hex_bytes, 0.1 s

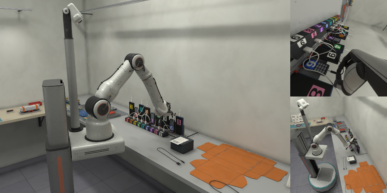R 223 591 1825, 77 38 52, -54 -5 84, 0, tips 24 56 155, 27 74 157, 10 64 89, -14 61 79, -31 59 72. Base. Camera 1538, 0 24 97, 100 1 0

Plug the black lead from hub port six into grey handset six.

8027FC7F280379D80BFFF800800800800800800800800800800800800800800800800800800
